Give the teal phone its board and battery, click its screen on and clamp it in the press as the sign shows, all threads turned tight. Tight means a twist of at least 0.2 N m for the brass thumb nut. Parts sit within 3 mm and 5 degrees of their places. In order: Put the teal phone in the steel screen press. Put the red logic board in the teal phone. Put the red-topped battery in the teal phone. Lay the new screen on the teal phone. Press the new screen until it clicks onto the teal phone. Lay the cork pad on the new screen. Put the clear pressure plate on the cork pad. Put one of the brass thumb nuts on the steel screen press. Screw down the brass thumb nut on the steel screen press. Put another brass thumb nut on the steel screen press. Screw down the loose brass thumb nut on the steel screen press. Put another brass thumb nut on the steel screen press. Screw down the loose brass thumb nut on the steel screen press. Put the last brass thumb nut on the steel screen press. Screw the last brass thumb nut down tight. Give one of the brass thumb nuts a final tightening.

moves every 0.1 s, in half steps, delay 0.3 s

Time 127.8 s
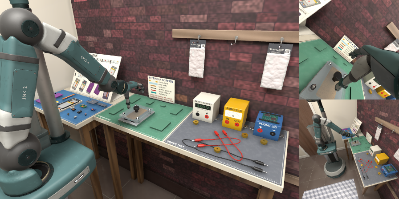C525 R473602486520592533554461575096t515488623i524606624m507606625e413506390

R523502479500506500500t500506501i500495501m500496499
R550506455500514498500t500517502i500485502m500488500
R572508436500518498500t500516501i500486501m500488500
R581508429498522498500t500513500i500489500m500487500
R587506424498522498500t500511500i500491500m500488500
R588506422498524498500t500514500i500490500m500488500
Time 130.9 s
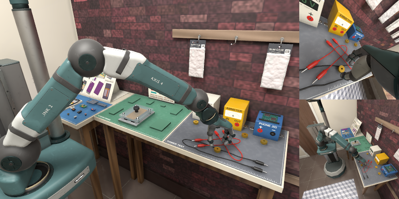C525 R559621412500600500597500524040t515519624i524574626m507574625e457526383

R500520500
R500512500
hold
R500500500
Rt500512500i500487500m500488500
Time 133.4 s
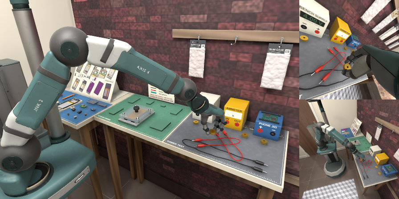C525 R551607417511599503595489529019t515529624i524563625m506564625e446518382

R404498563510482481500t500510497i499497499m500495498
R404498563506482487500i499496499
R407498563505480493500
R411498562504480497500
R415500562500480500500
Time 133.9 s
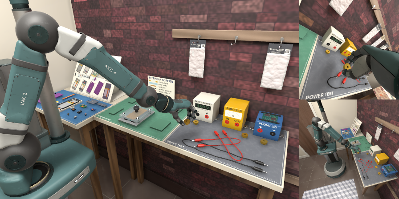C525 R528605432533593515585464540019t515530624i524563625m506564625e429508382

R415500562499480504500
R413502562497478506500
R412500564495478509500
R414500564491478511500
R417502561490478513500
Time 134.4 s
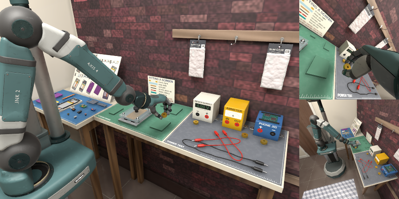C525 R503605449530593521575463555019t515530624i524563625m506564625e417505382

R423502559486480516500
R425502558484480518500
R425502558482480518500
R423504559480478519500
R428504554478480517500
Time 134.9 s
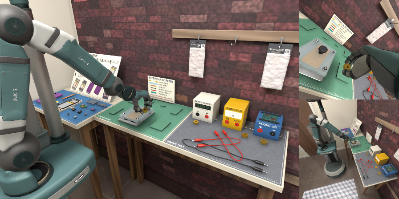C525 R484605462517597517567476570019t515530624i524563625m506564625e412504382

R440502546482484515500
R458502532487490510500
R478500517
hold
hold
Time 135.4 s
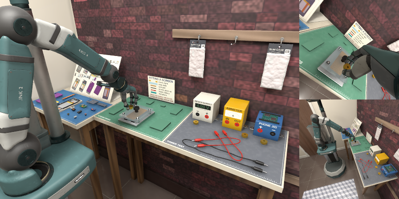C525 R467606474501600501556498583019t515530624i524563625m506564625e411505387

R498500500500500500500
hold
R500500500 B499500500
B492500500
B482500500
B477500500
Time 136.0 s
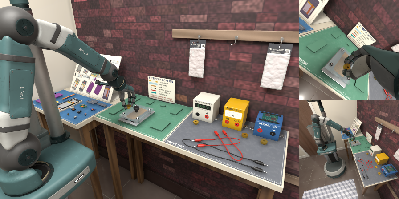C525 R465607475500600500555500583019t515530624i524563625m506564625e411505388

B483500500
hold
hold
hold
hold
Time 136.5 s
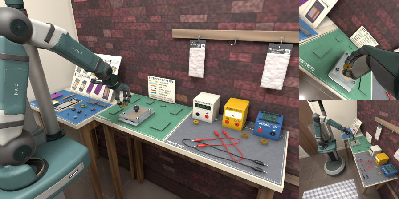C525 R458607480500600500555500583019t515530624i524563625m506564625e405505392

hold
hold
R495520505500498500500m500494497
R489538511500496500500
R487542512
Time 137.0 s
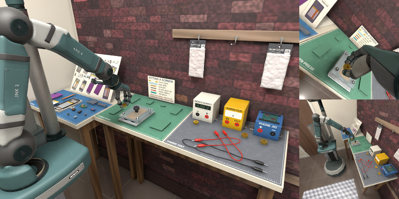C525 R459607479500600500555500583019t515530624i524563625m506564625e405505392

R491534507500498500500
R494526503
R498520500
R500510500
hold
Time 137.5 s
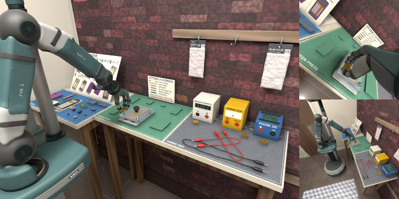C525 R457615482500600500553500585019t515529624i524563625m507564625e408507397

R500500500
hold
Rt500507499i500497500m500496499
Rt500502500i500499500m500499500
Rt500499500i500501500m500501500
Rt500497500i500504500m500503500
Rt500495500i500505500m500505500
Rt500495500i500506500m500506500
Rm500504500
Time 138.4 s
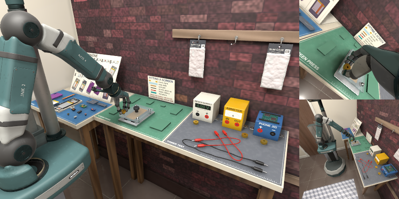C525 R457617482500600500553500585023t515527624i524564625m507566625e409507399

Ri500503500
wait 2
R500498500t500499500i500501500m500501500
R500486500
R500474500
R498470500
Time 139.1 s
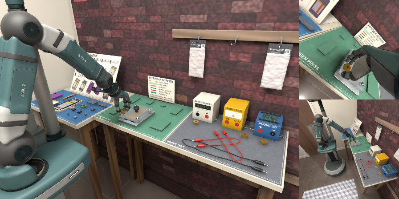C525 R457617482500600500553500585033t515523624i524571625m507571625e409507399

R498474500498494498500t501494500i500506500m500506500
R496472499476464487500t501482500i500518500m500517500
R492466497455430478500t500477500i500523500m500522500
R492468497444410475500
R494478497447406479500
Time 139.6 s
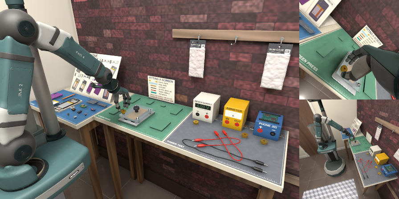C525 R456612482501600499552500585038t515521624i524573625m507574625e407506396

R496484497450402485500
R498484498452400488500
R502484500455398494500
R504484501459398497500
R508486503462400503500
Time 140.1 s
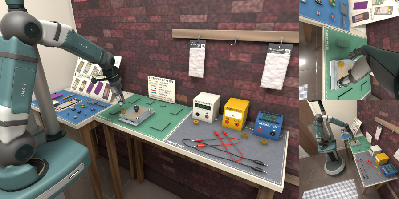C525 R456604479537587469476542588083t515498624i524596625m507595625e409509402

R510486503467400508500
R506494503478398505500
R502500500492398503500
R499504496498400500500
R502506498500402500500
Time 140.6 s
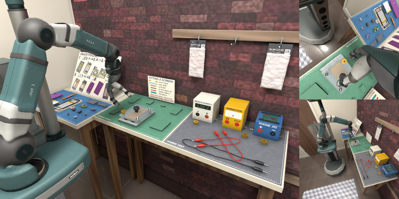C525 R459600481559580487423560519083t515498624i524596625m507595625e412513411

R502508500500402500500
R500506500500410500500
R500502500500442500500
hold
hold
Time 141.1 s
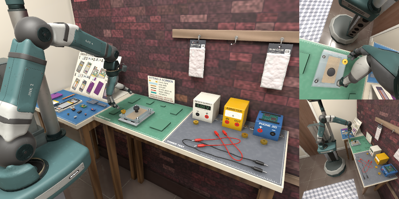C525 R459601482550580533433560456083t515498624i524596625m507595625e411511407

hold
R517508518500502500500
R533516534
R528522529500502500500
R511520511
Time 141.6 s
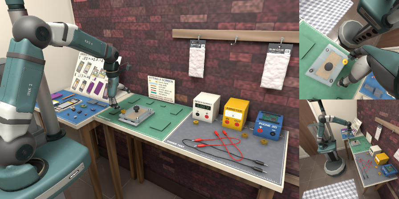C525 R458602483540580545447560440083t515498624i524596625m507595625e411511408

R500520500
R502526498500508500500
R507520489500550500500
R514516484500596500500
R515514478502620498500i500506499m500502500
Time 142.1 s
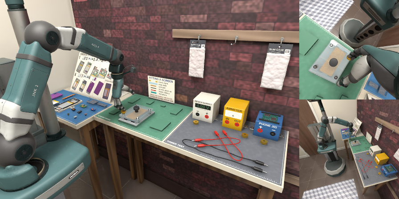C525 R463607488541580544446560441082t515498624i524595626m507595625e414515412

R511512474502624498500i501507499m500503501
R504512473502626498500i501508499
R501514474502626498500i502508499
R494514473502626498500i502509499m500503501
R489514475500624500500
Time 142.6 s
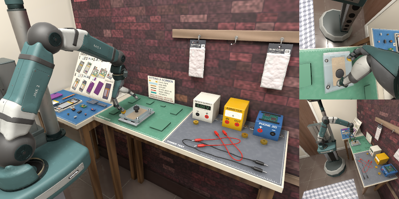C525 R465607482560580502420560496080t515498624i523591626m506594625e416516414

R483516478500626500500i502510498m500503501
R480516483500626500500
R476516487498626502500i501511498
R475516493498626502500i501511498m499503501
R474516499498626502500i501511498
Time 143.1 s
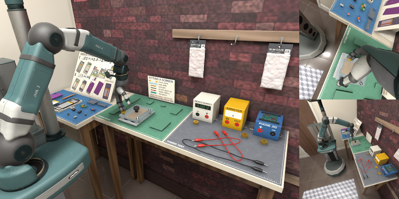C525 R461607474529580448462560570081t515498624i524593626m507596625e417516413

R474516505496626503500i501512498
R477514511497626504500
R482516517497626504500i501513497
R487516520497626504500m498503500
R491516523495626505500i501514496
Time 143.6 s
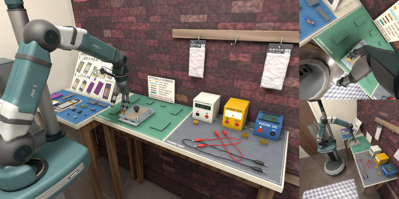C525 R451607475461581457554558561082t515498624i524593626m507595625e415513409

R495514525495626505500m498504500
R501514524497626504500i501515496m498504501
R509516521496626503500m499504501
R513516520496626503500i502515497
R518516516496626503500
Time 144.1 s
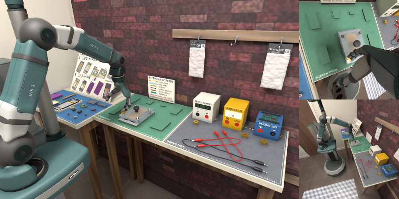C525 R449607483441580511579560488082t515498624i523594625m506595625e414512408

R522516511498626502500m499505501
R523516505498626502500i502516496
R523514503498618500500m499505500
R514504500500576500500
R504492499500522500500i502516496
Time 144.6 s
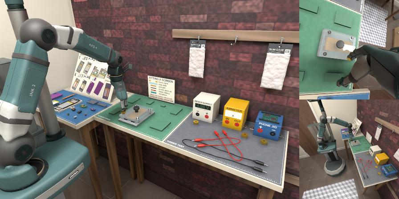C525 R456607490489580560515561422082t515498624i524594626m506596626e413513410

R490490497500458500500
R478494499502408500500i501509497m500498500
R473498496502382500500i499495501m501496500
R475500491502376500500i498488503
R478500485500376500500i499488503
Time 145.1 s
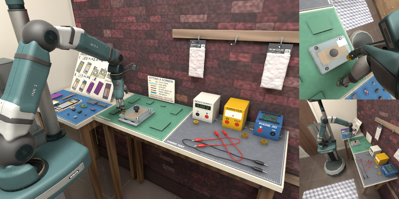C525 R458606490507580559489560420091t515498624i525608623m506600626e413513410

R479500481500376500500
R485500476500376500500i500497501
R490500473500376500500
R496500472500376500500
R503500473500376500500
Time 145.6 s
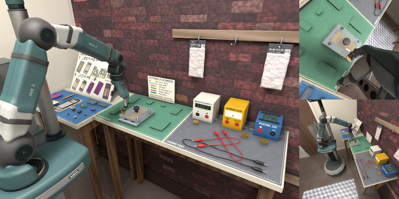C525 R449605485447580529570560462084t515498624i524597625m506596626e413512408

R509500475500376500500
R513500476500376500500
R517500480500376500500
R522500485500384500500
R515500490500426500500
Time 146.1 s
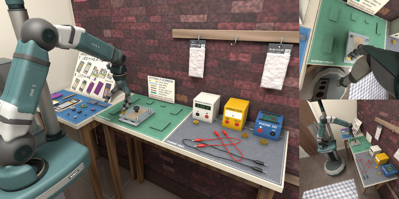C525 R450605476451580465565560547084t515498624i524596626m506596626e415513408

R505500495500472500500
hold
R500500500500500500500
hold
R502500500500492500500
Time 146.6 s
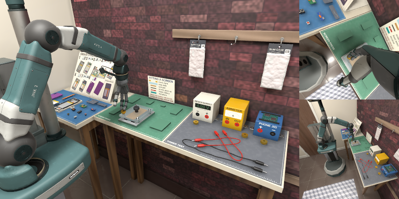C525 R454605472483580442522560577084t515498624i524596626m506596626e416514410

R512500500500450500500
R520500499500406500500
R525500503500382500500
R525500507500376500500
R524500515500376500500
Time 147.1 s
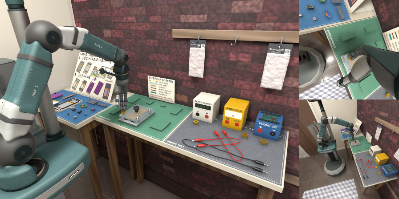C525 R457605472497580440504560580084t515498624i524596626m506596626e416514410

R521500519500376500500
R515500522500376500500
R509500525500376500500
R503500526500376500500
R497500527500376500500
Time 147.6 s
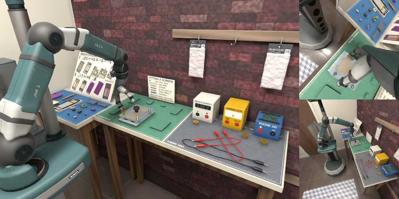C525 R465605477553580471430560539084t515498624i524596626m506596626e416515412

R491500525500376500500
R487502524500384500500
R490512515500426500500
R497524504500480500500
R507520491500546500500
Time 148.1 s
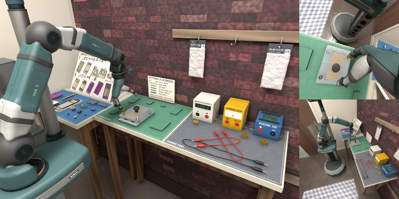C525 R464606486549580534434560455084t515498624i524596626m506596626e415515412

R514516484500596500500
R515514478500620500500m500502500
R513514474502626498500i500506499
R506514473502626498500i500507499m501503500
R500514472502626498500
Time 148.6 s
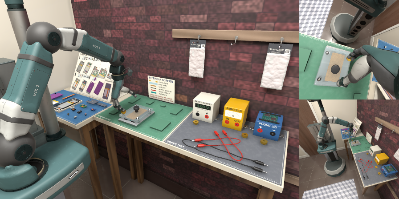C525 R465607483557580515423559478080t515498624i523591626m506594625e415516414

R492514473502626498500i501508498
R489514475502626500500
R483514478500626500500i501509498m501503500
R480514483498628500500i501509499m501503501
R476514489498628502500i501510499
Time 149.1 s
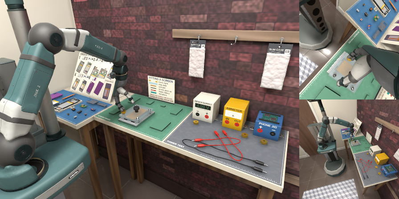C525 R463607476545580460440560553081t515498624i523592626m506595625e416516413

R475514493498626502500
R474516499498626502500i501510498
R474516505498626502500i500511498
R477516511497628504500m500502501
R480514517497628504500
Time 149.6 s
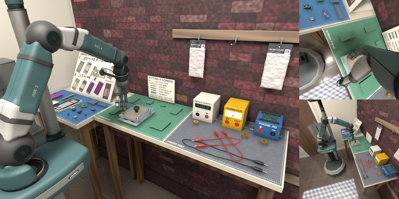C525 R455607473485581443522559578082t515498624i524594626m507596625e416514411

R487516522497628504500i500512497
R491516523495626505500
R497516525495626505500i500513497
R501516526497626504500i500513497m500504500
R507516523497626504500i501514497
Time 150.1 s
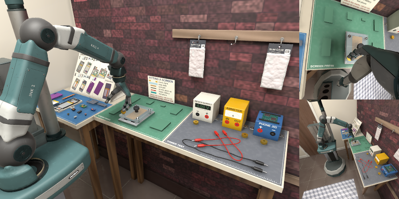C525 R449607480442581491580559516081t515498624i524593626m507595625e414512408

R513516520497628504500
R518516518496628503500
R522516513498628502500i500514496
R525516507498626502500i500515496
R525514503498618500500
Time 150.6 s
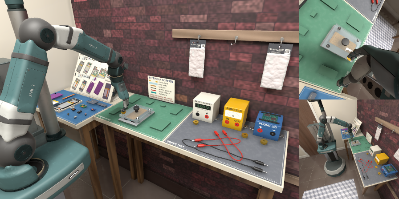C525 R453607489470580553540561431082t515498624i524594626m507596625e413512409

R516502500500578500500m499503501
R504490499500524500500i500515497
R490490499502460500500
R480494499502408500500m500498499
R475498495502382500500i500493502
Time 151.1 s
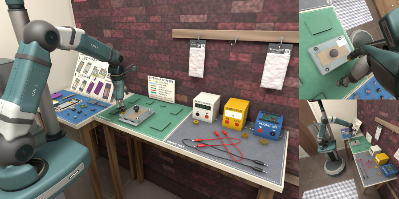C525 R459606490514580558481559422088t515498624i524602624m506599626e414514411

R475500491500376500500i500488503
R476500485500376500500i500489502m500499500
R480500483500384500500i500494501
R488500487500426500500
R495500495500472500500
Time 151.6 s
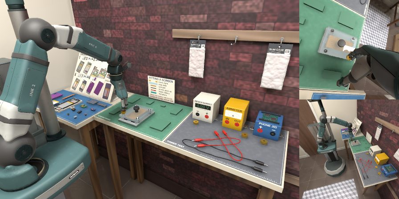C525 R452606488464580548547560435085t515498624i524600625m506597625e413512409

hold
R500500500500500500500
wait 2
R496500488500450500500
R493500479500400500500
R496500472500380500500
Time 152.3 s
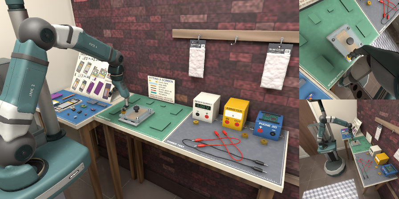C525 R449606486447580529570560462083t515498624i524596625m506596625e413512408

R502500471500378500500
R510500472500376500500
R515500476500374500500
R518500482500376500500
R522500485500376500500
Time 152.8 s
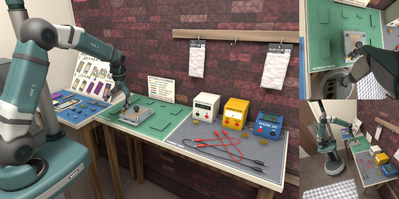C525 R449606478444580477574560530083t515498624i524596625m506596625e415513408

R527500490500376500500
R527500494500376500500
R527500503500376500500
R525500507500376500500
R524500515500376500500
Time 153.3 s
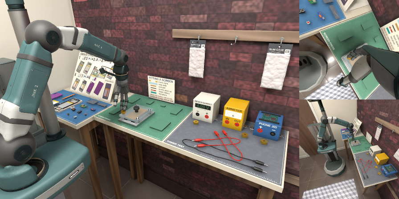C525 R455606472490580441514560579083t515498624i524596625m506596625e416514410

R520500517500376500500
R513500522500376500500
R509500525500376500500
R504500528500376500500
R497500527500376500500
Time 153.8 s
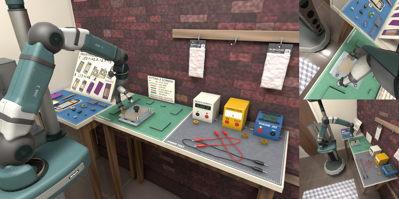C525 R464606476549580465435560547083t515498624i524596625m506596625e416515413

R491498525500376500500
R487500522500384500500
R490514515500426500500
R497526504500480500500
R507520491500544500500
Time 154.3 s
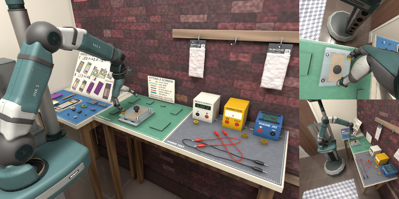C525 R465606485553580529430560462083t515498624i524596625m506596625e415515412

R514516484500594500500
R515514478500620500500i501505499m501502500
R513514474502628498500i501507499
R506512473502628498500i501508499m501503501
R500514472502626498500i501508499m501503501
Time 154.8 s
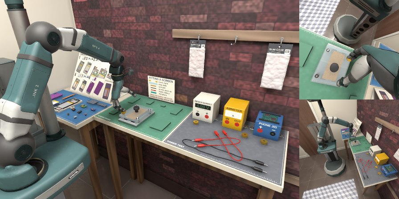C525 R464608484555580522426559469080t515498624i523591626m506594625e415516414

R492514473502626500500i501509499
R488514473500626500500m501503501
R483514478500626500500i502510499
R480516483500628500500i502510498
R476516487498626502500m501503501
